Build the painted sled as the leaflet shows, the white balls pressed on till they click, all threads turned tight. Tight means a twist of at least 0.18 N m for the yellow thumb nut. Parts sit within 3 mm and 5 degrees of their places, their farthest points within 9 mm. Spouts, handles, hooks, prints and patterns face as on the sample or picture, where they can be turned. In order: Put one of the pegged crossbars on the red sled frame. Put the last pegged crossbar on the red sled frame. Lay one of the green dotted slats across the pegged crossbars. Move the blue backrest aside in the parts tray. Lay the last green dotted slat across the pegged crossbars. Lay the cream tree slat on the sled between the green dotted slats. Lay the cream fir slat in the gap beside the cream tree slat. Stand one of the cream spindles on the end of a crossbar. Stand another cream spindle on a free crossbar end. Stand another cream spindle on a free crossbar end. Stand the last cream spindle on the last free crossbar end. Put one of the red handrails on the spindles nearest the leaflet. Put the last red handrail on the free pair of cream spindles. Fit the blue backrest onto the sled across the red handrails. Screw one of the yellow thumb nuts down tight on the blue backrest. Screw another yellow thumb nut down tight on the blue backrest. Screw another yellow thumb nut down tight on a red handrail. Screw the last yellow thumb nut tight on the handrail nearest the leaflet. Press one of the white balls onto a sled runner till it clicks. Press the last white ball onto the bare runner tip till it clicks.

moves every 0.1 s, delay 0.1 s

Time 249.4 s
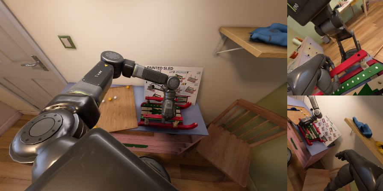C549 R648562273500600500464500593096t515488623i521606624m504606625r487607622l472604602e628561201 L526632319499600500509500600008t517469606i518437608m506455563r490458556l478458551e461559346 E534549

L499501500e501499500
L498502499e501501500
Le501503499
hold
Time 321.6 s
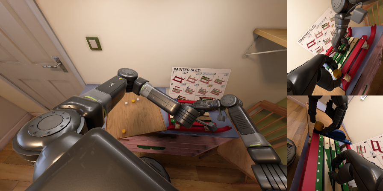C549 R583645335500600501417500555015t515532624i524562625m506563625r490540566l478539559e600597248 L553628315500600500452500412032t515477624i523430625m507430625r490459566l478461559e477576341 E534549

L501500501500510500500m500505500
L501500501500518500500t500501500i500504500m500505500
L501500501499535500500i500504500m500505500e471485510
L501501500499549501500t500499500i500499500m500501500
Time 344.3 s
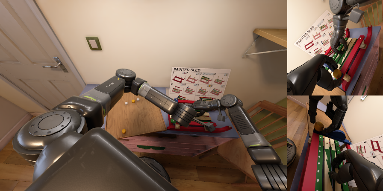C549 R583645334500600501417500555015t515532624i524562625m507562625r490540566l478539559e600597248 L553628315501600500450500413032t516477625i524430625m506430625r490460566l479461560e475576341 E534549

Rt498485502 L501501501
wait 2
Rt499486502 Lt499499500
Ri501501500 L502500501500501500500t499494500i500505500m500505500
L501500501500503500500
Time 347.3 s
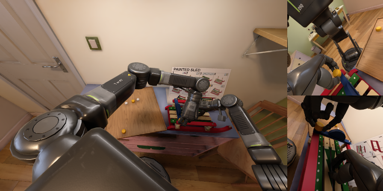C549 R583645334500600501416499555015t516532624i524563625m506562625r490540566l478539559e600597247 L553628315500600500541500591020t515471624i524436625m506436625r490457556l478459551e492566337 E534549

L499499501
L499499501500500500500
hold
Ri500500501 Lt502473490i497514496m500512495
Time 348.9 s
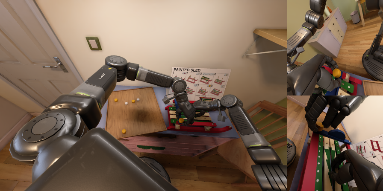C549 R584645334500600501417499555016t516531624i524562625m506562625r490540566l478539559e600597247 L553629316499600500429499570033t515477625i524430626m506430625r490459562l478460557e466563346 E534549

L501499500500465500500r500500502
L501500499500468500500r500500502e493493501
L501501498499467500500r500500502l501500501e489517500
Ri500502500 L501500500499464500500r500501501e489528499
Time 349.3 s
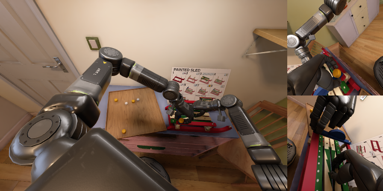C549 R583645334500600501417499555016t515532624i524562625m506562625r490540566l478539559e600597247 L553629315499600500404499528032t515477625i524430626m506430625r490459565l478460558e461555347 E534549

Rt498488503 L502499502500461500500r500501501
L503499502501457500500
L503500501501450500500
Ri500499500 L503500501500444500500e533525491
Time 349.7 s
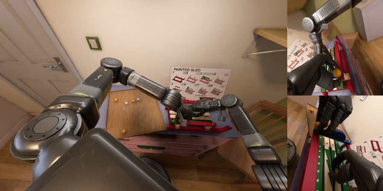C549 R584645334500600501417500555016t515532625i524564625m506562625r490540566l478539559e600597247 L553628315499600500404499471032t515477625i524430626m506430625r490460566l479460559e460565346 E534549

L503500501500441500500
L502500500501450500500
L502500500501471501500
Rt498487502
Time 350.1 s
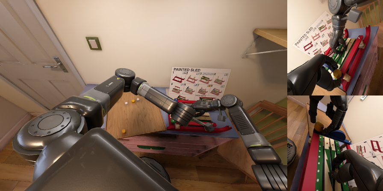C549 R584645334500600501417500555015t515533625i524563625m506562625r490540566l478539559e600597248 L553628315501600500449500414032t515477625i524430626m506430625r490460566l479460559e474576342 E534549

L501501501
Rt498486502 L500501501
hold
L501500501500500500500
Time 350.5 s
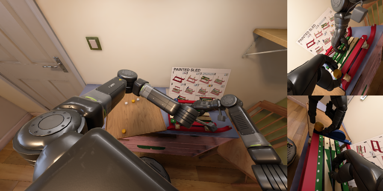C549 R584645334500600501417500555015t515532625i524563625m506562625r490540566l478539559e600597247 L553628315500600500452500412032t515477625i524430626m506430625r490460566l479460559e477577340 E534549

Lt500495500i500505500m500504500
L501500500500502500500t500494500m500505500
Rt499486501 L501500500500504500500i500506500
L501500501500509500500t500498500i500501500m501505500e494493504
L501501501500517500500t500500499m501505500
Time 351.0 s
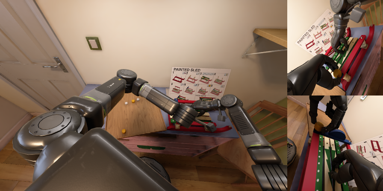C549 R584645334500600501417500555015t515532624i524563625m506562625r490540566l478539559e600597247 L553628315500600500448500414025t515473625i524434626m506434625r490460566l479460559e476577341 E534549

L501501501500531501500t500495499i500504499m500501499
Rt499487503 L501500500500542501500t501483495i499509497m499505497r500500498l500500499
L501500500499546500500t501475492i498513496m499508496r500500497l500500497e465480510
R504517495t499488503m501501501 L501500500499546500500t501474491i498514496m500510496
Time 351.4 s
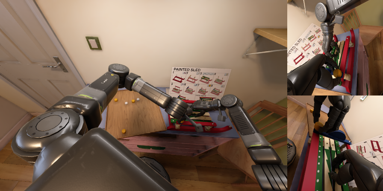C549 R583645334500600501416499555016t515531624i524562625m506562625r490540566l478539559e600597247 L553628315499600500415500447021t516472624i524435625m506436625r490460565l479460559e467572344 E534549

R503518495 L501500500499545500500t501473490i498516495m500511495r500500497
R503518495i500500501 L501500499499543500500t502471489i498518494m500513494r500500497l501499498e491470505
L501500499499539500500i497518494l501499498
L501500499500535500500t502472489r500500497l501499498
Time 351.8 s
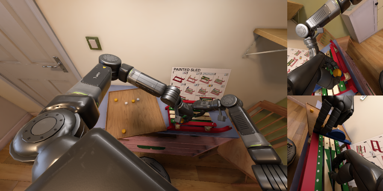C549 R584645334500600501417500555016t516531624i524562625m507562625r490540566l478539559e600597247 L553629315499600500400499507020t516470624i525435626m506436625r490460561l479460555e459562347 E534549

Rt498488502m500501500 L501500499500533500500l500500498
L501500499500533500500r500499497l500500498
Rt498489502i499502500 L501500499499534500500e505521498
L501499499499537500500t500472489r500499498l500499498e510530496
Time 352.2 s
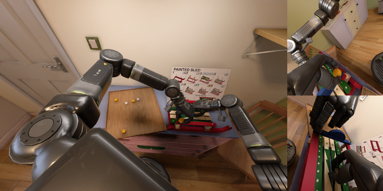C549 R583645334500600501416499555016t516531624i524561626m507563625r490540566l478539559e600597247 L553628316500600501414499551020t517470624i524434626m506436625r490459558l479459553e461557347 E534549

L500500499499543500500
Rm500499500 L500500499500546500500
Ri501501500 L500500498500548501500t499472489r499499499
Rm499499500 L499499498500541501500
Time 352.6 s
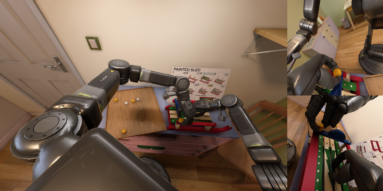C549 R583645334500600501416499555016t516532624i523562625m507563625r490540566l478539559e600597247 L553628316501600500458500591020t518470624i524434626m505437625r490459557l478459551e469567345 E534549

L500500500500488500500e489497503
L499500501500473500500t496471488m500510495r500498499
L498499501
R502517495
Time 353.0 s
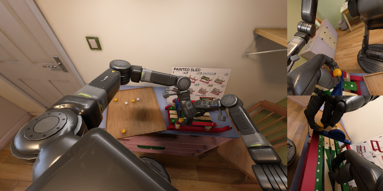C549 R584645334500600501417500555016t516532624i524563625m506562625r490540566l478539559e600597247 L553628316501600500456501590020t515470624i524434626m505436625r490457556l478458551e471567345 E534549

Rt498489503
Rm501501500 Lt500481494i498512497m501509497
L499499500500498501500t500495499i500503499m500502499
L499499499500494501500t500501500i500499500m500499500
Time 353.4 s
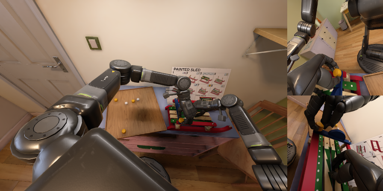C549 R584645334500600501417500555015t516533624i524563625m506562625r490540566l478539559e600597247 L553628316501600500456500590020t515470624i524434626m506436625r490457556l478458551e470567345 E534549

Ri500499500 L499499499500488501500t500501500i500499500m499499500
Rt497487502 L499499500500481501500t500501500i500498500m500498500
L499500500500471501500t501502500i500497500m500498500
Rt497486502 L500500500500465500500t501505500i500496500m500495500r500501502l500501501
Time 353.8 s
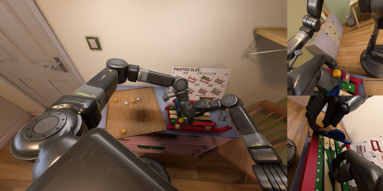C549 R584645334500600501417500555015t516533624i524562625m507563625r490540566l478539559e600597247 L553628316499600500438499578025t514473624i524432626m505433625r490457556l478458551e467566345 E534549

L501500501500464500500m501495500r500504504l501503503e483483504
L501499501500466500500t500503500i500499500r500501505l500502505
L502499500499478499500i500500499m501500500r500501503l500501503
L502500499499491499500r500500506l500500502
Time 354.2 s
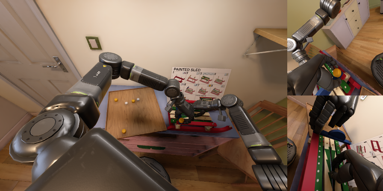C549 R584645334500600501417500555016t515532625i524562625m507563625r490540566l478539559e600597247 L553628316500600500408499540034t515477624i524429626m506428625r490459560l478461555e460560347 E534549

Rt498486502 Ll500499503
hold
Lr500500502
Lt500495500i500504500m500505500l501501502
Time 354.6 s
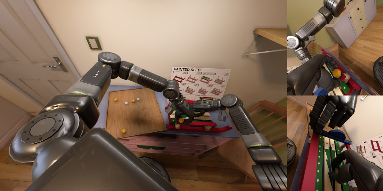C549 R584645334500600501417500555016t515532624i524562625m507563625r490540566l478539559e600597247 L553628315500600500407500537033t515477624i524429625m506429625r490459565l478460558e459560347 E534549

L501500501500500501500
Rt498486501 Lt500495500i500504500m500505500
Lt500496500i500504500m500500499
L501500501500501500500t500496500i500499500m500500499
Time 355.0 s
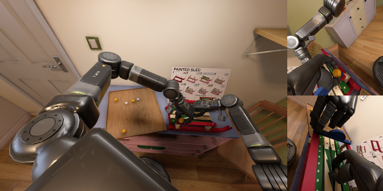C549 R584645334500600501417500555016t515532624i524562625m507563625r490540566l478539559e600597247 L553628315500600500407500537025t515472624i524432625m506433626r490460566l479461559e459559347 E534549

L501500501500502500500t500501500i499500500m500501500
L501500500500505500500t501488496i499507498m500508498r500500499l500500499
R504518495t499488503i500502501 L502500500500509500500t502475491i498515496m500515495r500500497l500500498
Rt499489503m499500501 L502500500500514500500t503468487i498518495m499517493l501500497
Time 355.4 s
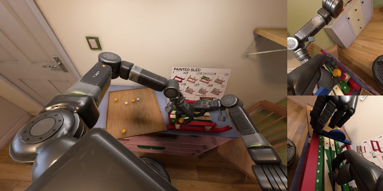C549 R583645334500600501416499555016t515530623i524561625m507562625r490540566l478539559e600597247 L553628315500600500409500542022t515470624i524433625m506433625r490460566l479461559e459560347 E534549

L501500500500518501500t502475491i498514496m499513495r500500497
L501500500500521501500t502474490m500513495r500500497l501499497
L501500500500522500500t502471487i497516494m501514493r500500497
R503518495t498489502i500502500 L500500499500522500500t500467485i497519494m501516493r500500497l500500498e512506498
